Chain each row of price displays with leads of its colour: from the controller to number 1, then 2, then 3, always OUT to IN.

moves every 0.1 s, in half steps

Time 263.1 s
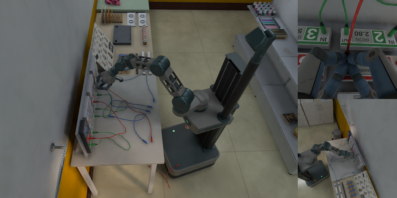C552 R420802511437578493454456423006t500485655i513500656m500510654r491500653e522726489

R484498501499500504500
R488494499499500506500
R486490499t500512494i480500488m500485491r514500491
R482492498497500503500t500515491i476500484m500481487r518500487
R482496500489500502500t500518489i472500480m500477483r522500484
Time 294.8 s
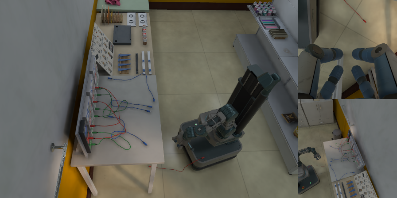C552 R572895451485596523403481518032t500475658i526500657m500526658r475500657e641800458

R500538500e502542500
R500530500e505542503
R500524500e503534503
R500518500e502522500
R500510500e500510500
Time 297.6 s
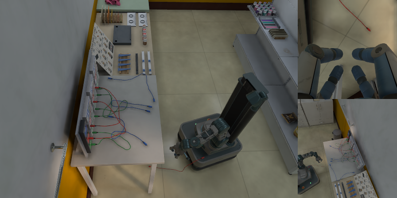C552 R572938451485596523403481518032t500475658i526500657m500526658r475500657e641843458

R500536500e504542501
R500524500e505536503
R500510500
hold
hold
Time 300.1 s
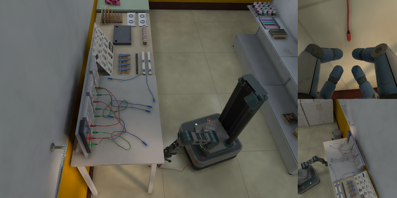C552 R530999457462592507423473442032t500475658i526500657m500526658r475500657e586885456

R471544504499484504500
R481528502500490502500
R489512502500494502500
R498504502
hold
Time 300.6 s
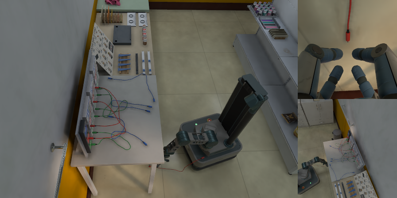C552 R527999457461592504428472436032t500475658i526500657m500526658r475500657e580891458

hold
hold
R496516499501500506500
R494534499503500515500
R490558500503500523500
R488568499504502529500
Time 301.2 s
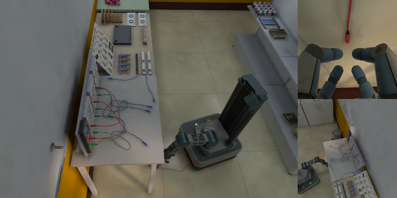C552 R525999457453588505431466436032t500475658i526500657m500526658r475500657e579899456

R492564500503502525500
R494546499502500521500
R496524499e512538492
hold
hold
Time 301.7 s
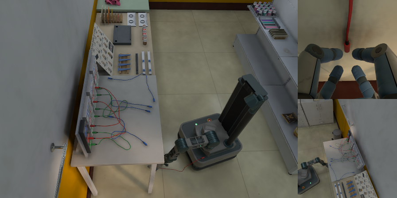C552 R523999457441580506436458436032t500475658i526500657m500526658r475500657e581913453

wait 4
R498500502
hold
hold
R500500500
hold
hold
R500506500
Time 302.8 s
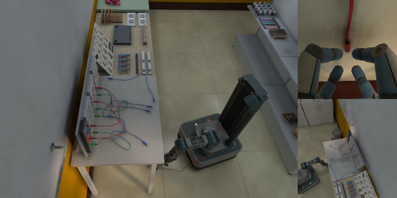C552 R523999457441580506436458436032t500475658i526500657m500526658r475500657e580912453

R500512500
R500518500
R500522500
R500522500
R500518500
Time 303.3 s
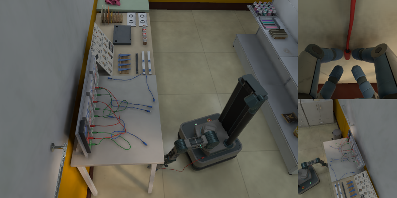C552 R523999457440580507436458436031t500475657i525500657m500526658r475500657e580917453

hold
R500508500500500500500t500499500
Rt500510500i490500501m500488500r511500500
hold
Rt500505501i495500501m500494500r506500500
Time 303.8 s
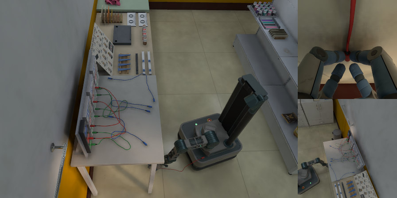C552 R523999457440580506436458436018t500482658i519500657m500519658r481500658e580918453

Rt500508495i486500492m500485491r514500492
R499504504t500518487i471500479m500472479r527500480
Rt500524482i463500470m500466471r534500472
Rt500526484i463500473m500470478r530500478
Rt500520490i471500481m500478486r522500486
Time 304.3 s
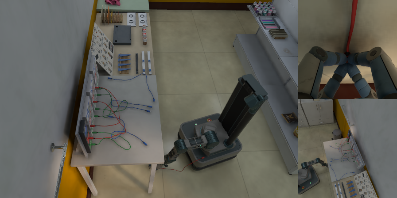C552 R523999458440580507436458436003t500486654i514500654m500508652r491500652e580918453

R500502498t500513495i480500490m500486493r515500493
Ri481500489
Rt500515492i476500485m500481488r519500488
Rt500519489i472500481m500477483r523500483
Rt500521487i468500478m500473480r527500480
Rt500524484i465500473m500470476r530500476
Rt500526482i462500469m500467472r533500472
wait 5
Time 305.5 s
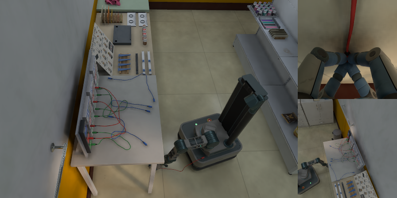C552 R523999458440580507436458436003t500486655i514500655m500508653r491500653e580918453

R502498500
R502492498
R508478500t500524484i464500472m500470475r530500475
R516464503500498498500t500519489i471500480m500476483r524500483
R525446505501498496500t500514492i478500486m500484489r517500489
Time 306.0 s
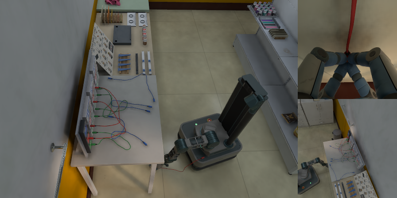C552 R524999458441580506436458436003t500486655i514500655m500508653r491500653e580913453

R535430508499498494500
R543418509499498494500t500517490i474500483m500479485r521500485
R548408513500496492500t500520488i470500479m500475482r525500482
R551400509500496490500t500522486i467500475m500472478r528500478
R547394508498496489500t500525483i463500471m500469474r532500474e558386525
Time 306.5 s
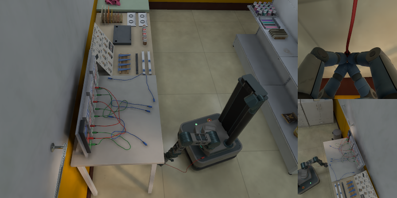C552 R536999460446584505435462434003t500486655i514500655m500508653r491500654e587889457

R544390503498494489500t500526482i462500469m500467472r533500472
R541386501500494490500
R537382500500494490500
R533378497500492490500
R533376497500492490500
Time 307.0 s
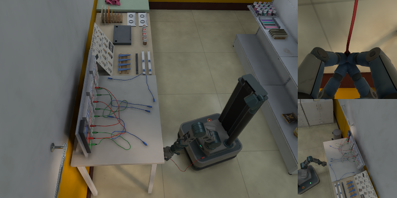C552 R547984461453588501436467431003t500486655i514500655m500508653r491500653e608861462

R534378495500494490500
R531380497500494490500
R529386498500494490500
R527400498500494490500
R521418498500496492500
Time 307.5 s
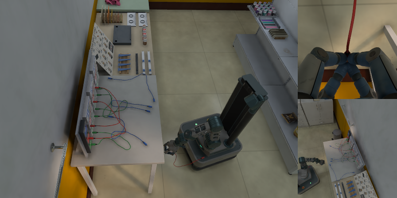C552 R554956460459591499437471427003t500486655i514500655m500508653r491500653e637848467

R515442499
R508464500501498496500
R504482499
Rt500522486i468500476m500473479r527500479
Rt500517490i475500483m500480486r520500486
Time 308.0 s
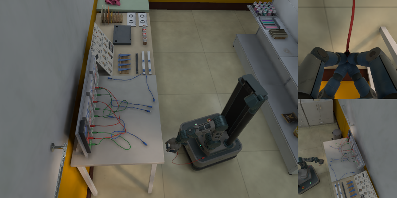C552 R558945459463593499438474426003t500486655i514500655m500508653r491500654e643848468

Rt500511494i482500490m500488492r513500492
Ri483500490
Rm500487492r513500492
hold
hold
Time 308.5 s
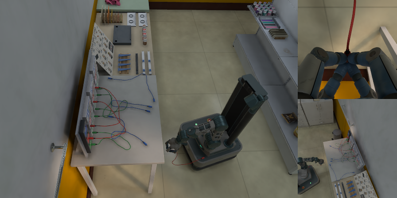C552 R558945459463593499438474426004t500486656i514500656m500509654r490500654e643848467

R500498500
R500492500e501492496
R500484500e499482496
R500478500e498476498
R500472500e500472500
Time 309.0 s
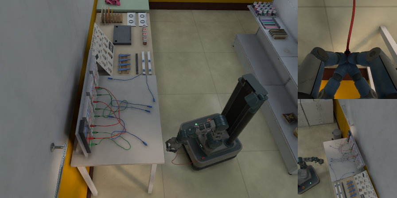C552 R557942459463593499438474426004t500486656i514500656m500509654r490500654e643845467

R500466500e500464500
R500460500e500458500
R500454500e502456500
R500448500e506456501
R500448502e506456501
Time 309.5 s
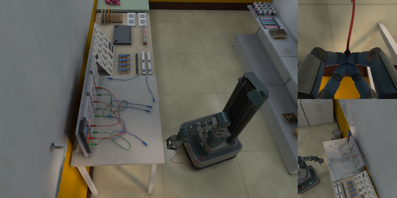C552 R558931459463593499438474426004t500486656i514500656m500509654r490500654e644834467

R500452500e504458501
R500460500e500458500
R500458500e500458500
R500460500e498458500
R500458500e500458500
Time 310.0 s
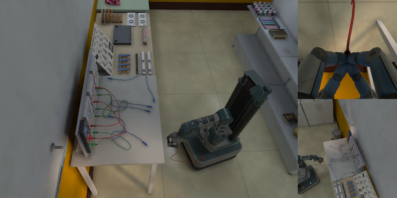C552 R558919459463593499438474426004t500486656i514500656m500509654r490500654e644823467

R500458500e500458500
R500458500e500458500
R500458500e500458500
R500458500e500458500
R500460500e500458500
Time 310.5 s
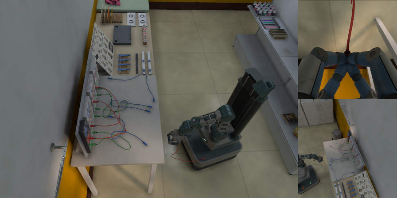C552 R558908459463593499438474426004t500486656i514500656m500509654r490500654e644812467

R500460500e500458500
R500460502e500458500
R500460502e500458500
R500460500e500458500
R500458498e500458500
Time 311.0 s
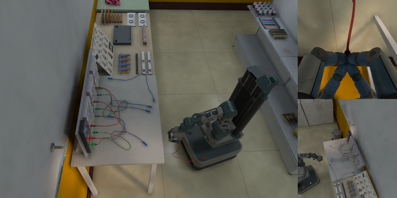C552 R558898460463593499438474426004t500486656i514500656m500509654r490500654e644801467

R500454500e502458500
R500456500e502458500
R500458500e500458500
R500460500e500458500
R500460502e500458500
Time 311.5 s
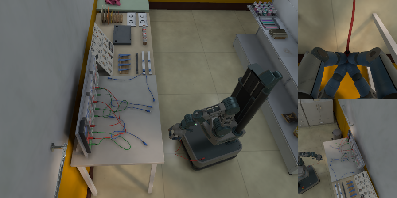C552 R558886459463593499438474426004t500486656i514500656m500509654r490500654e644790467

R500460502e500458500
R500456500e500458500
R500458500e500458500
R500460500e498458500
R500460500e500458500
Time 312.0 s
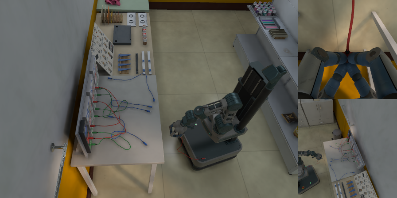C552 R558877460463593499438474426004t500486656i514500656m500509654r490500654e644779467

R500456500e502458500
R500456500e502458500
R500458500e500458500
R500460500e498458500
R500460500e500458500
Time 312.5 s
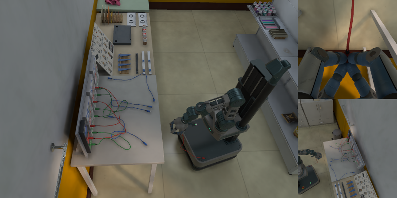C552 R558866459463593499438474426004t500486656i514500656m500509654r490500654e644768467

R500458500e500458500
R500456500e500458500
R500456500e500458500
R500458500e500458500
R500460500e500458500
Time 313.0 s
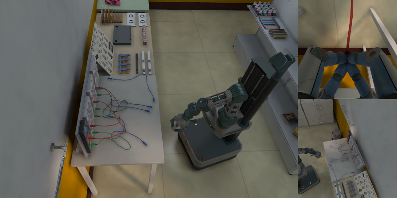C552 R558853459463593499438474426004t500486656i514500656m500509654r490500654e644757467

R500462500e498458500
R500468500e494458499
R500474500e494464499
R500482500e496476499
R500488500e500488500
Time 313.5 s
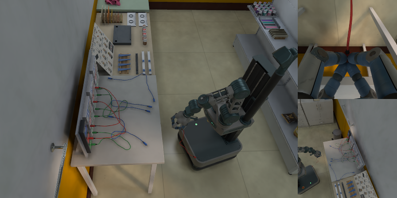C552 R558846459463593499438474426004t500486656i514500656m500509654r490500654e643748467

hold
hold
hold
R500496500
R500488500e502490500
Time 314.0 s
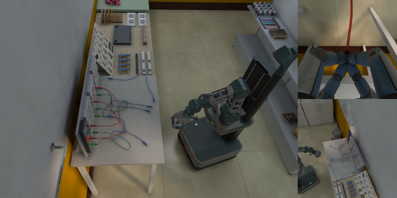C552 R558845459463593499438474426004t500486656i514500656m500509654r490500654e643747467

R500476500e500478500
R500464502e500464500
R500454502e502458500
R500444500e506456501
R500450500e504456501
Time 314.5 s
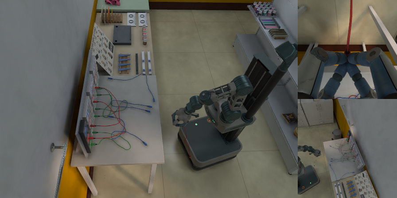C552 R558835459463593499438474426004t500486656i514500656m500509654r490500654e644739467

R500456500e500458500
R500460500e500458500
R500456500e502458500
R500458500e500458500
R500460500e500458500
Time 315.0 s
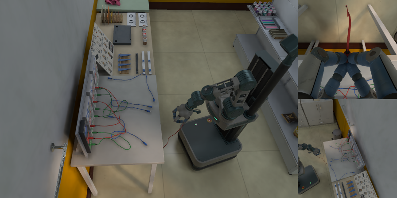C552 R558824459463593499438474426004t500486656i514500656m500509654r490500654e644728467

R500460500e500458500
R500458500e500458500
R500456502e500458500
R500458502e500458500
R500458500e500458500
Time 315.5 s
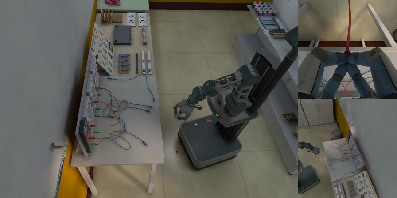C552 R557813460463593499438474426004t500486656i514500656m500509654r490500654e644717467

R500460500e500458500
R500464500e496458499
R500476500e492462498
R500488500
hold
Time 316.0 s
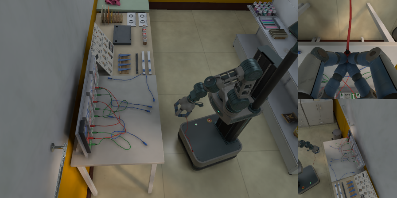C552 R558806459463593499438474426004t500486656i514500656m500509654r490500654e643707467

hold
hold
hold
hold
hold
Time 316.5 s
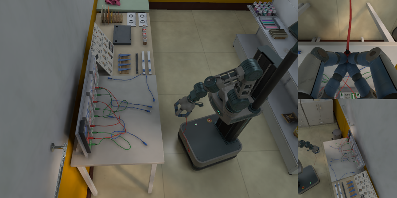C552 R558805460463593499438474426004t500486656i514500656m500509654r490500654e643708467

hold
hold
hold
hold
hold
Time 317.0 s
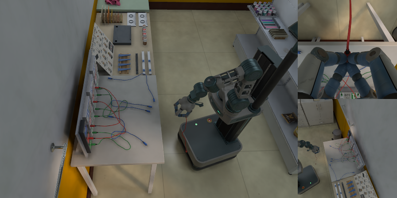C552 R557805460463593499438474426004t500486656i514500656m500509654r490500654e643708467

hold
hold
hold
hold
hold
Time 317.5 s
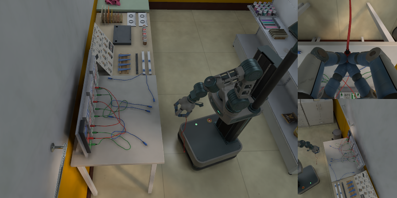C552 R558805460463593499438474426004t500486656i514500656m500509654r490500654e643708467

hold
hold
hold
hold
hold
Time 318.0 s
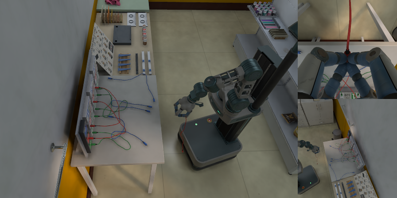C552 R558805460463593499438474426004t500486656i514500656m500509654r490500654e643708467

hold
hold
hold
hold
hold
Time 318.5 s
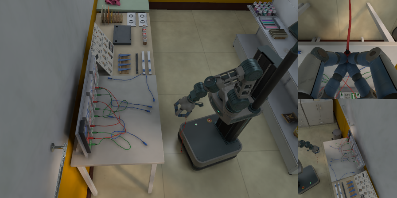C552 R558805460463593499438474426004t500486656i514500656m500509654r490500654e643708467

hold
hold
hold
hold
hold
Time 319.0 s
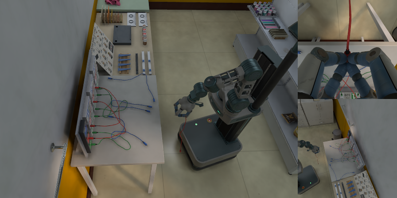C552 R558805460463593499438474426004t500486656i514500656m500509654r490500654e643708467

hold
hold
hold
hold
hold
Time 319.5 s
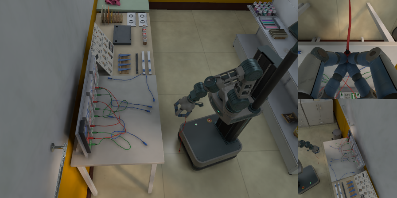C552 R558805460463593499438474426004t500486656i514500656m500509654r490500654e643708467

hold
hold
hold
Re498496510
hold
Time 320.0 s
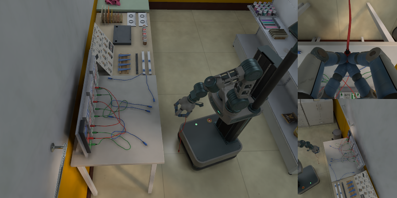C552 R558805459463593499438474426004t500486656i514500656m500509654r490500654e643707468

Re496498520
hold
Re497502524
Re496502528
R500498502
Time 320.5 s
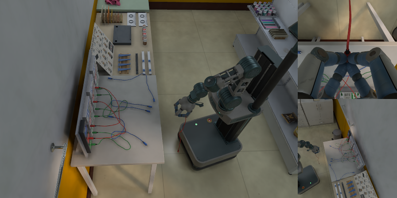C552 R558805459462593499438474426004t500486656i514500656m500509654r490500654e642707473

R499492506498498502500
R498480508499498504500
R496468518499498506500
R495456525500498508500
R493444531499496512500
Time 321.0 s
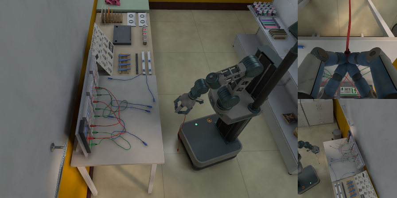C552 R557799463459591497440471425004t500486656i514500656m500509654r490500654e648708475

R490430537499496514500
R488418545499494516500
R487408550498494520500t500514493i478500487m500483489r517500489
R486402554497494522500t500517490i474500482m500479485r521500485
R484400556498494520500t500520488i470500479m500475482r525500482
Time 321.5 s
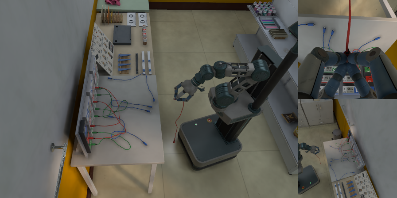C552 R553777474444583494450460423004t500486656i514500656m500509654r491500654e661716473

R482400555496494520500t500523486i466500475m500472478r529500478
R481400557495494522500t500525483i463500471m500469474r532500474
R483404558495494522500t500526482i462500468m500467472r533500472
R485408560496492520500
R487410561496492518500
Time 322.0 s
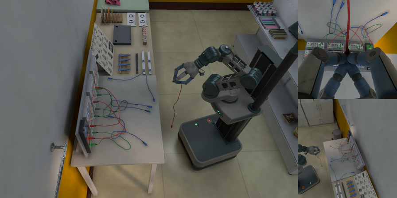C552 R549751489430571489462451422003t500486656i514500656m500508653r491500653e650726471

R489412561494494519500e478490600
R487414561494496519500e497482608
R485416562494496519500e506478606
R484418564494496519500e504476597
R485418562494498519500e503474589
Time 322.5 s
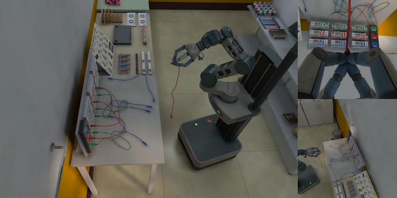C552 R546728505420558484474443422003t500486656i514500656m500508653r491500653e648722496

R486420565494498519500
R486422565496498520500
R484422564496498520500e497474573
R484422564496500518500e496474575
R486422566494500517500
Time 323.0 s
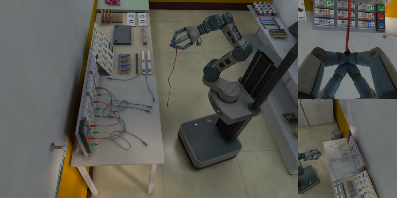C552 R542707522412544482484437424003t500486656i514500656m500508653r491500653e647715516

R486422565494498519500e491474570
R484422564496498520500e491476570
R486422565496500520500e485480568
R485426562496500520500e483484570
R485430558496498518500e484488572
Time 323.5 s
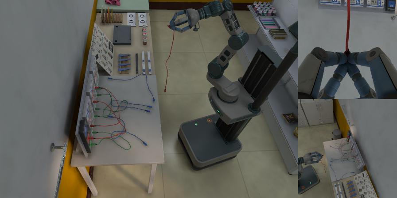C552 R538687538407530479495432426003t500486656i514500656m500508653r491500653e643709535

R489436553497498516500
R490446545495500513500
R490456537496500511500
R492466527498498510500
R495476522
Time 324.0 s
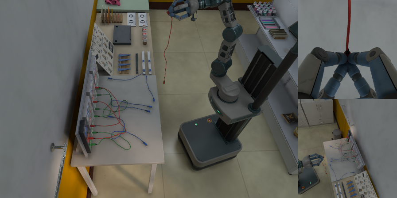C552 R536674549404519478503430428003t500486656i514500656m500508653r491500653e637707550

R497486512499500504500
hold
hold
hold
hold
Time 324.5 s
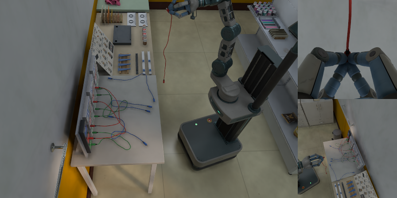C552 R535672551404517478504430429003t500486656i514500656m500508653r491500653e636708553

hold
hold
R500498498
hold
hold
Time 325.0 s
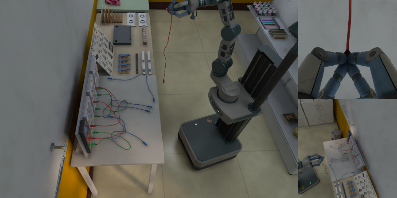C552 R535672551404517478504430429003t500486656i514500656m500508653r491500653e635708553

hold
hold
hold
B507500499
B518500499
